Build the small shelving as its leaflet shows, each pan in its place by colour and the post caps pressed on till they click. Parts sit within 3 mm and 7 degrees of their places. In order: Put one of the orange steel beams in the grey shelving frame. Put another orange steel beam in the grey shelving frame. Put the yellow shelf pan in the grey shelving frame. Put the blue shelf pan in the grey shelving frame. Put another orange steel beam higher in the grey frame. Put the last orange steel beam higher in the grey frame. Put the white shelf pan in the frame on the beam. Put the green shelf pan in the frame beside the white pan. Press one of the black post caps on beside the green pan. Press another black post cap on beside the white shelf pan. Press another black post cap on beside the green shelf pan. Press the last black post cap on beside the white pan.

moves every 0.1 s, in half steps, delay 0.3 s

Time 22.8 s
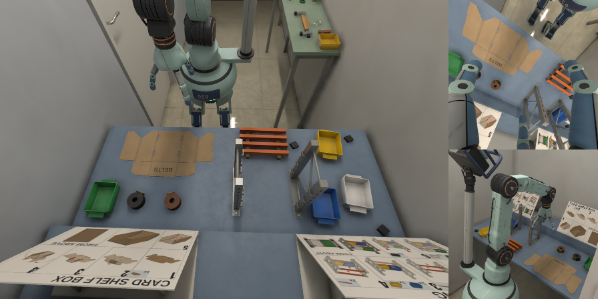C559 R459619386500600500600500500142t500418647i571541647m429541647e473533468

hold
B500501500
B502505499
B503510499
B505515499
B506519498
B508523497
B509527497
B510530497
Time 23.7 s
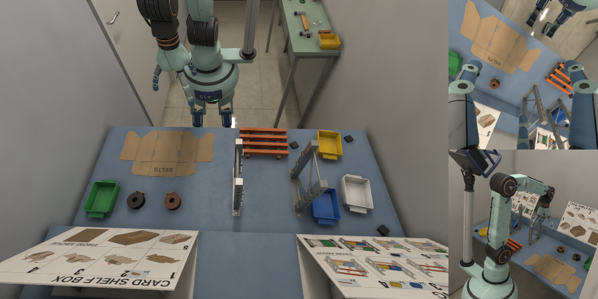C559 R464619384500600500600500500142t500418647i571541647m429541647e479533466

B511533497
B511535496
B511535496
B512537496
B512537496
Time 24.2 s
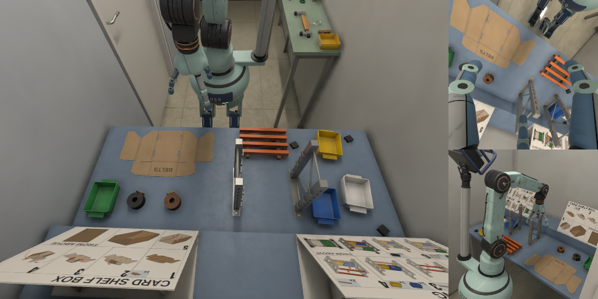C559 R479619379500600500600500498142t500418647i571541647m429541647e496533460

B512536496
B512534496
B511533497
B510530497
B509527497
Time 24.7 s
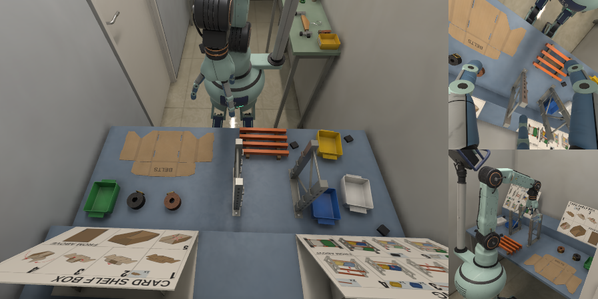C559 R497619372500600500600500497142t500418647i571541647m429541647e516533453

B508524497
B506519498
B504515499
B503510499
B502505499
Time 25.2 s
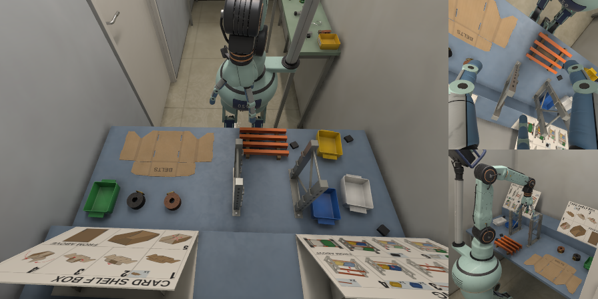C559 R511619367500600500600500496142t500418647i571541647m429541647e530533448

hold
hold
hold
hold
hold
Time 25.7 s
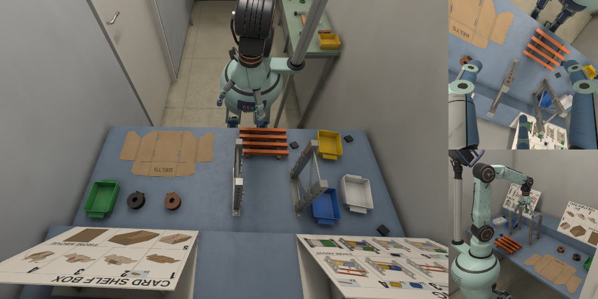C559 R515619366500600500600500495142t500418647i571541647m429541647e532533447

hold
hold
R507520502500504500500t500512500i490494500m510494500
R517542502500510500500
R528570503500516500500t500510499i491495499m509495499
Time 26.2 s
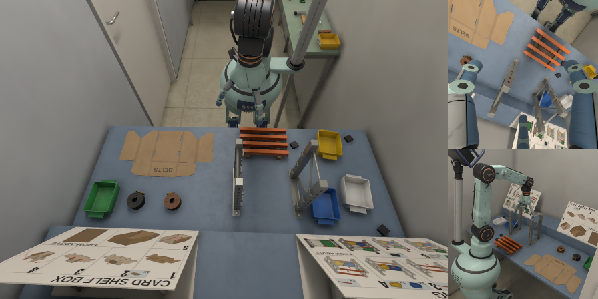C559 R514619366500600500600500495142t500418647i571541647m429541647e532533447

R535592505500522500500t500507499i491495499m509495499
R541606506500526500500t500506500i490495500m510495500
R543614506499526498500t500506500i490494500m510494500
R545616508499526498500t500506500i489494500m511494500
R545614508497526500500t500507500i490494500m510494500
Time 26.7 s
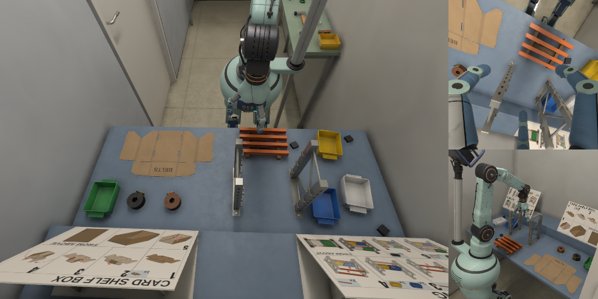C559 R522640367500600501598500479112t500434646i555532647m445532646e531534440

R546614506497528500500t500508500i490494500m510494500
R545614508499528498500t500508500i490494500m510494500
R542610507499526498500t500509500i490494500m510494500
R537596504499522498500t500509500i490494500m510494500
R524574504499514498500t500511500i490494500m510494500
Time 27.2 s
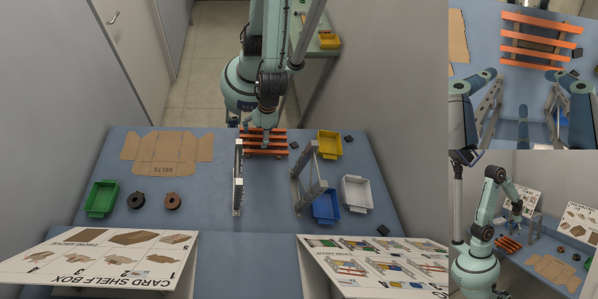C559 R535672369500600500589500454081t500445647i540523647m460523647e532540420

R510550502t500512500i491495500m509495500
R503526500500502500500t500512500i495498500m505497500
Rt500512500i497498500m503498500
Rt500502500i495497499m505497499
Rt500509497i485491494m515492494
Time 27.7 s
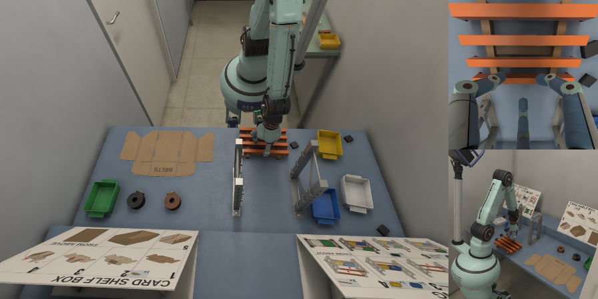C559 R540690369500600500583500445049t500462647i526515647m474515647e535548405

Rt500504499i496498499m504498499
Rt500511497i491495496m509495496
Rt500500502i508505503m492504503
hold
Rt500496502
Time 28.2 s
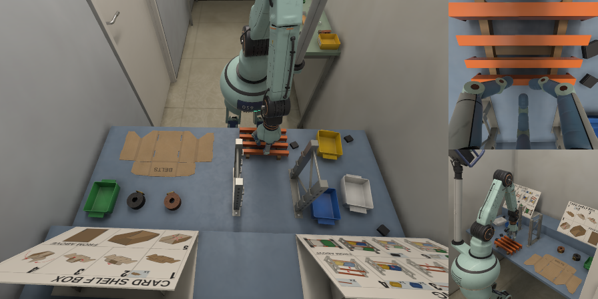C559 R540690369500600500583500444028t500474645i517510644m483510644e535548405

hold
hold
hold
R502512499
R502526499
R502534499
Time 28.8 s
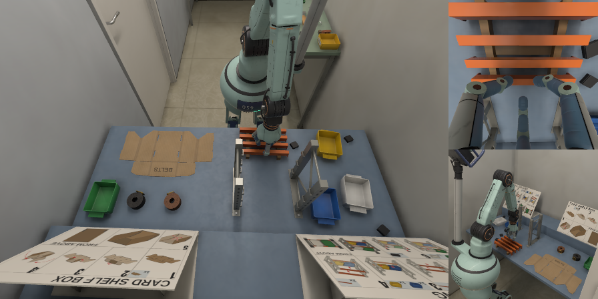C559 R540690369500600500583500444040t500472647i524514646m476514646e535548405

R500534500
R500528500
R499518498
hold
R500502500
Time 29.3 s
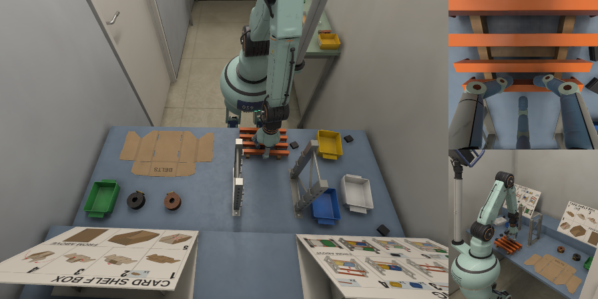C559 R540697369500600501583500444040t500472647i524514646m476514646e536554398

hold
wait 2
Rm507496501
hold
Rm507496501
Rm507496501
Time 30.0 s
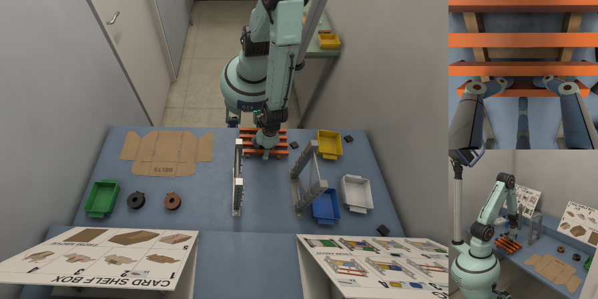C559 R540699369500600500583500444040t500472647i524514646m476514647e536554397

Rm507496500
Rm508495499
Rm509495498
Rm509495498
Rm510495497
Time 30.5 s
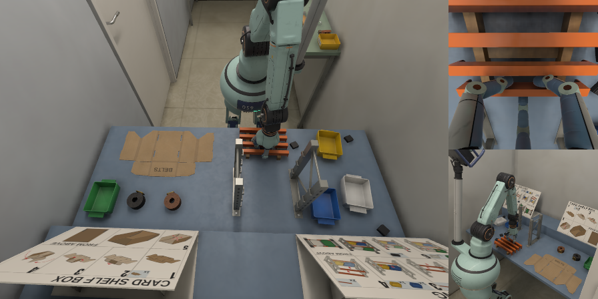C559 R540699369500600500583500444033t500472647i524514646m486508648e536554397

hold
Rt500501500i498501500
R500500500500498500500
Rt500502499
hold
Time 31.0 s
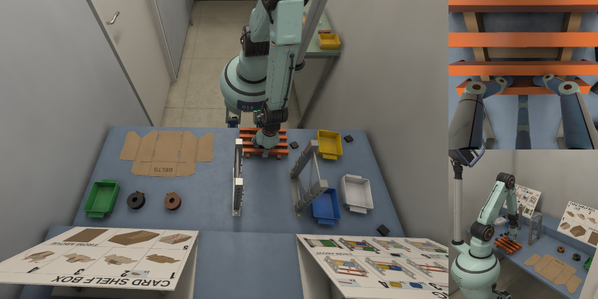C559 R540699369500600500583500444032t500471647i526513647m489506649e536554397

hold
R500494500
R500486500
R500470500
R500458500
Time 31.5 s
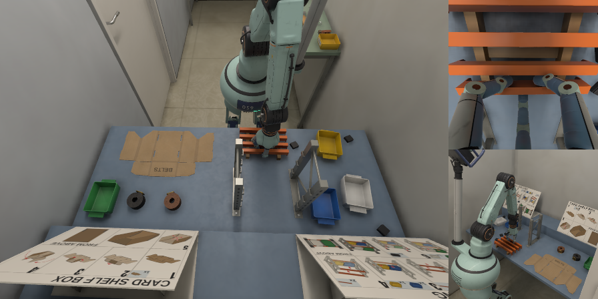C559 R540698369500600500584500445031t500471647i526513647m489506650e536554398

R500456500
R500460500
R500472500
R500484500
hold
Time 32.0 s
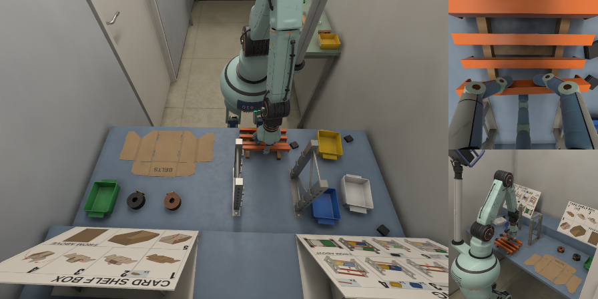C559 R540689369500600500584500445031t500471646i526513647m489507650e535548406

R500498500
hold
hold
R499476496
R498450488
R501420482
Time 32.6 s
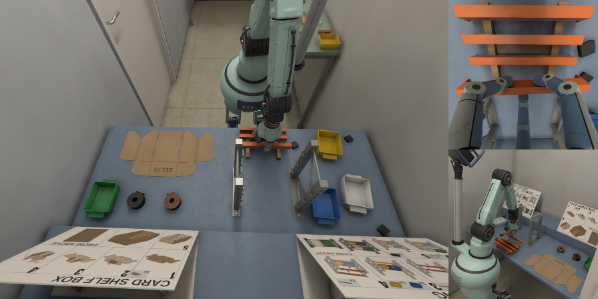C559 R540686369500600500584500445031t500471646i526513647m489507650e535546408

R500396477497500500500
R499378473
R499374473
R499372470
R499374467500498500500
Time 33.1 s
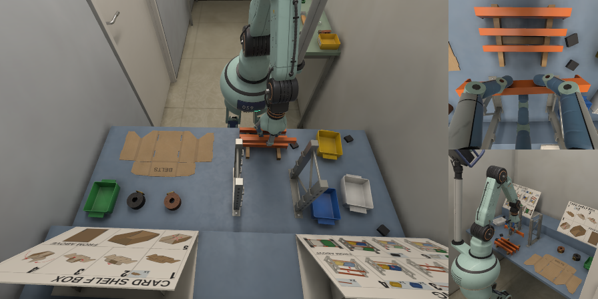C559 R540663364500600499584499445031t500471646i526513647m489507650e533538425

R499380457
R499388442
R498420414497498500500
R498450386496498498500
R498486373496498498500
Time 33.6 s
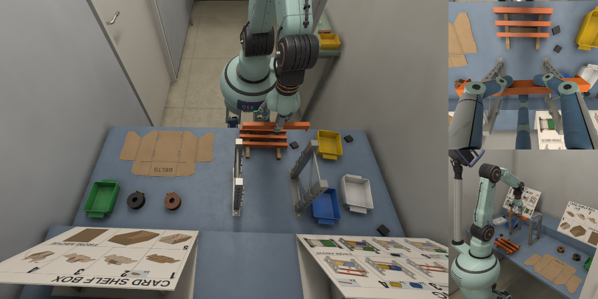C559 R540629354500600498584499446031t500471646i526513647m489507650e532535435

R496518374494496499500
R496560400
R498596427
R499618460494500499500
R499630486
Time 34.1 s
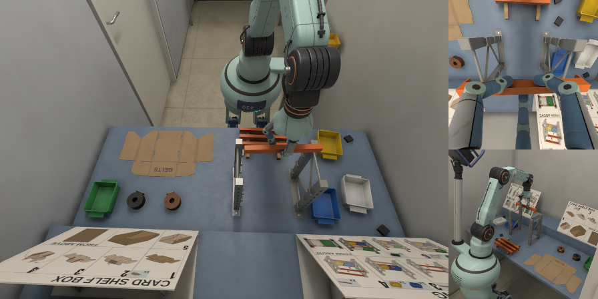C559 R539628323501600495585496448031t500471646i526513647m489507650e533545410

R500634500497500500500
R501632502
R501628502
R501616502
R500590503
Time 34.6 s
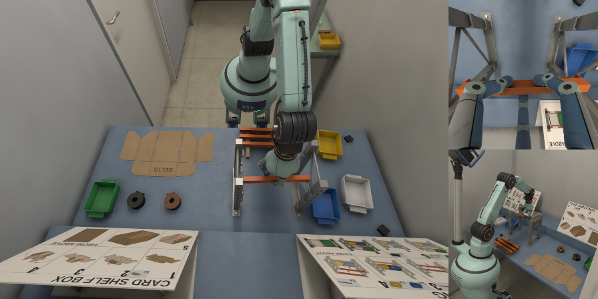C559 R539662318502600494585495448031t500471646i526513647m489507650e534556396

R500558503
R500528503
hold
hold
R500500500
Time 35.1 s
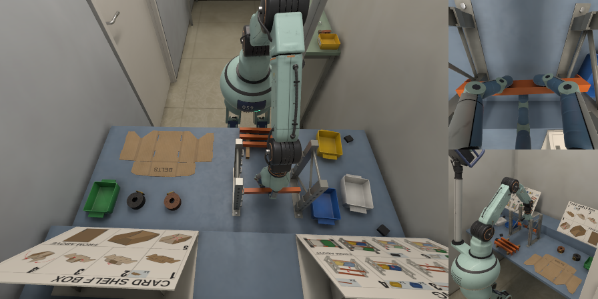C559 R539683318502600493585495448031t500471646i526513647m489507650e534564387

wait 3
R504498492
R505498483
R502498480
R499498480
R499500486
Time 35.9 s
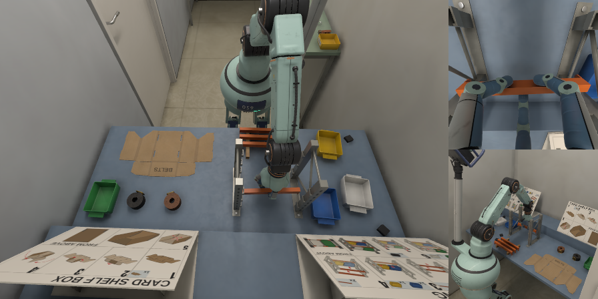C559 R539683316502600493585495448031t500471646i526513647m489507650e534565386

R497500493
R495498497
R496498498
R497500497
R498500491498502501500
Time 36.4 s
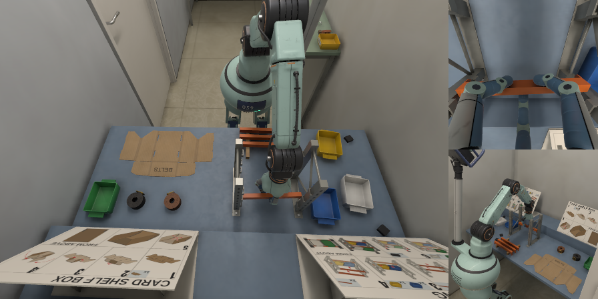C559 R539683313502600493585495448031t500471646i526513647m489507650e534567385

R499500486500506500500
R500500484500506500500
R500500484500506500500
R501500489
hold
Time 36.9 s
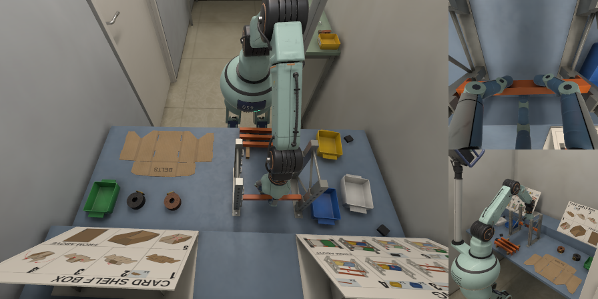C559 R538683310502600493584495446031t500471646i526514647m489507650e534568384

R500498497
hold
hold
hold
R500506500497502500500
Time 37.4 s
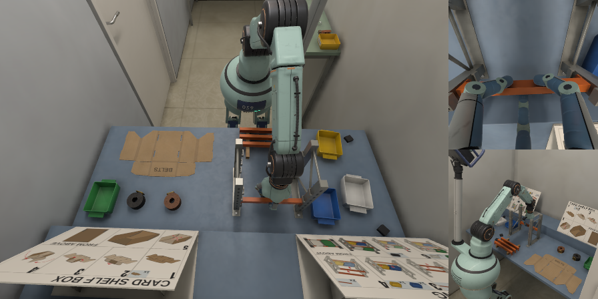C559 R539682308501600493583495444031t500471646i526513647m489507650e534570383

R500510500
R500512500
R500512500
R500516500
R500518500
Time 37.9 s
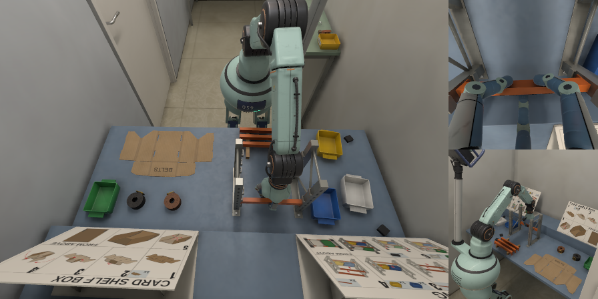C559 R539684308501600492582494444031t500471646i526513647m489507650e534570382

R500516500
R500512500
hold
R500502500
hold
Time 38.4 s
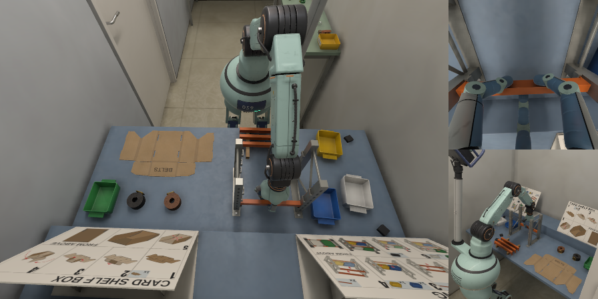C559 R539689308501600492582494444031t500471646i526513647m489507650e534572381

hold
Ri498501500m506496497
R500500500t500501500i499500500m502499499
Rt500499500i501501500m499501500
Rt500496500i503502500m497502500
Rt500494500i505503500m496502499
Rt500486500i511508500m480511497
Rt500491500i507506499m479512497
Rt500498500i501502499m484509498
Rt500503500
Rm498500500
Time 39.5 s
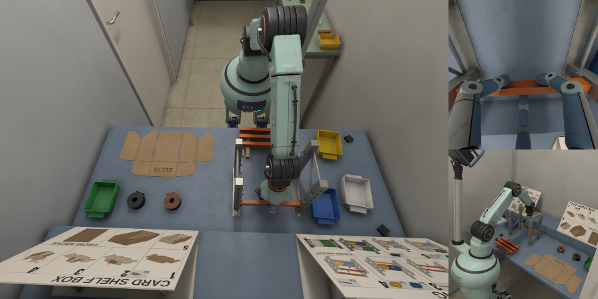C559 R539689308501600492582494444053t500461647i534518647m478513648e534572381

R500498500t500505500i495498500m505497500
R501496504t500510500i491495500m505497500
R501490507t500505500i496498500m505497500
R501470504t500505500i496498500m505497500
R501452507i497498500m504498499
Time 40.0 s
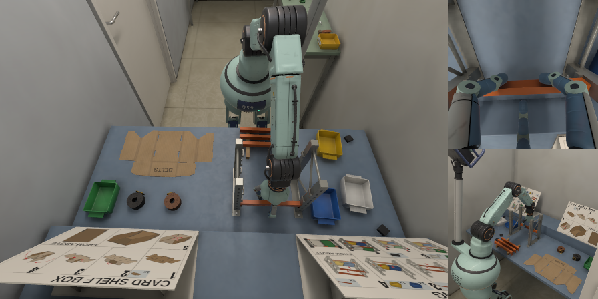C559 R539689308501600492582494444056t500464647i531518646m469518647e534572381

R501458527t500510497i488493496m512493495
R503472554503500500500t500503499i496498499m505497498
R504490584t500508497i490494496m511494496
R504502607504498502500t500496502i505503502m495503503
R505510614506498501500
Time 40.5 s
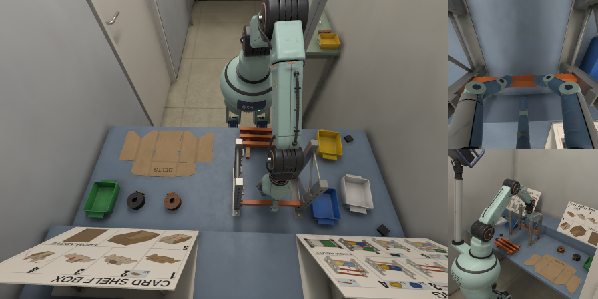C559 R539680313501600492582494444033t500475645i521512645m479512644e534564388

R505512617506500501500
R505514617506500501500
R505514617506500501500
R504514613506498501500
R504514613506498501500
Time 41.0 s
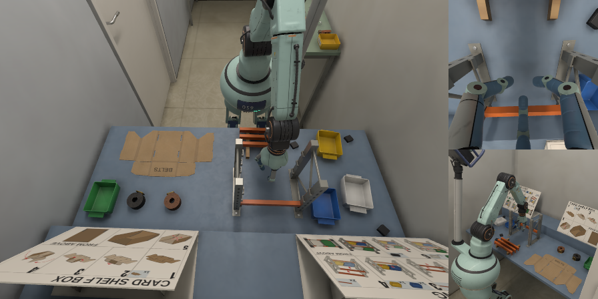C559 R540682343501600495583497444039t500472647i524514646m476514647e535551401

R505514604506500501500
R504514591506500501500
R504522559
R501528530
R500518510
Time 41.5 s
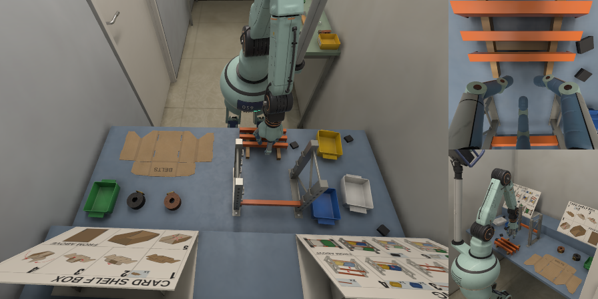C559 R541686373500600498583499444040t500472647i525514646m476514647e535545411

hold
R500500500
hold
hold
R497514500
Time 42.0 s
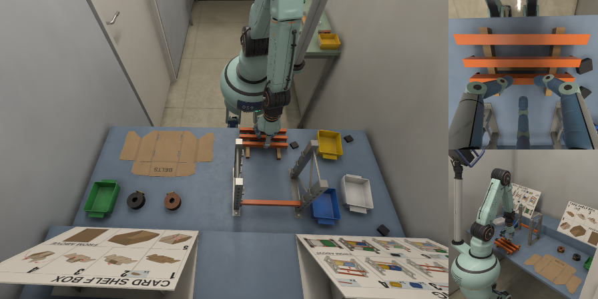C559 R541690379500600500583500445040t500472647i525514646m476514647e536546409

R496526501
R497534500
R500534500
R500528500500498500500
R500518500
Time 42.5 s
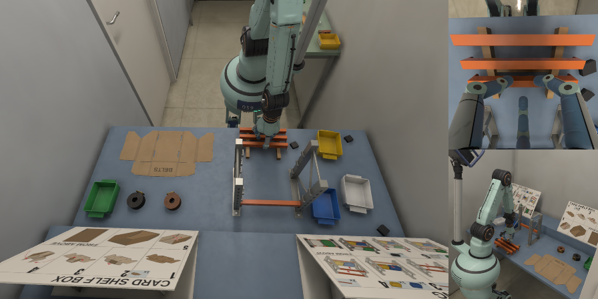C559 R541693379500600500583500445040t500472647i525514646m476514647e536549404

hold
R500502500
hold
hold
Ri500499501
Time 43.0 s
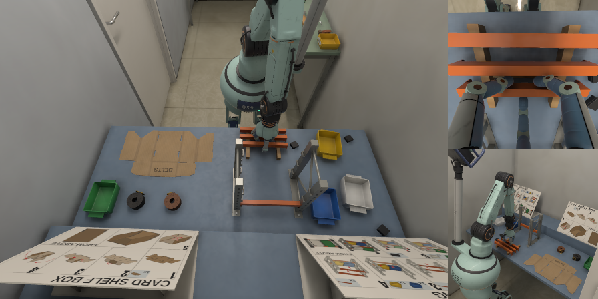C559 R541699379500600500584500445040t500472647i524515646m476514647e536552400

hold
Rm508495500
Ri500499500m506496502
Rm506496501
Rm507496501
Rm508496500
Rm509495499
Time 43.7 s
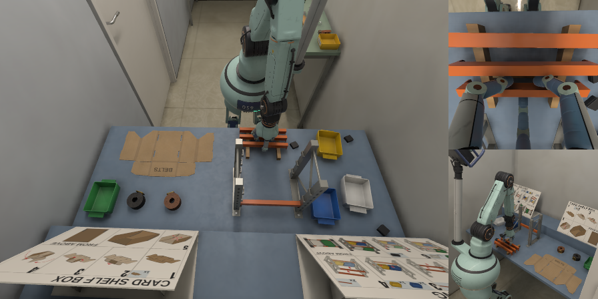C559 R541699379500600500584500445036t500472647i524514647m481511648e536552400

Rm510494497
Rm511494496
Ri499501500
Rm508495496
Rt500502499
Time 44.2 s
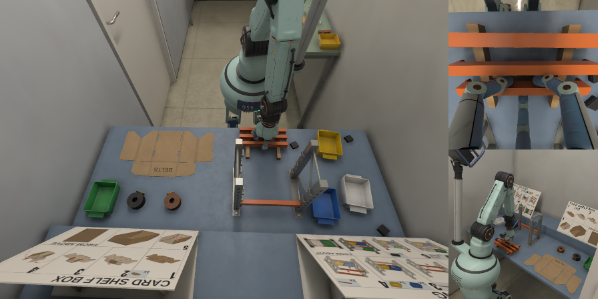C559 R541699379500600500584500445031t500471647i526513647m488507649e536552400

Ri497502499
hold
R500498500
R500492500
R500484500
R500470500
R500460500
